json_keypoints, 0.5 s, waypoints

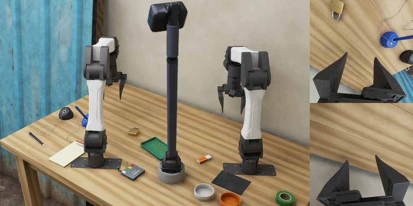R 299 -246 123, -9 2 -100, 2 100 2, 75. L 391 287 122, -1 -5 -100, 1 100 -5, 75. Camera -1199 -27 984, 87 6 -49, 7 -100 0
{"right": {"points": [310.4, -248.9, 242.5, 298.1, -293.9, 122.1, 300.5, -198.9, 123.9]}, "left": {"points": [392.3, 292.9, 242.0, 391.0, 334.3, 119.8, 390.3, 239.4, 124.5]}}

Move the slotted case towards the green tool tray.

{"left": {"points": [265.2, 200.1, 243.6, 277.9, 240.1, 121.5, 258.0, 147.3, 126.0]}}
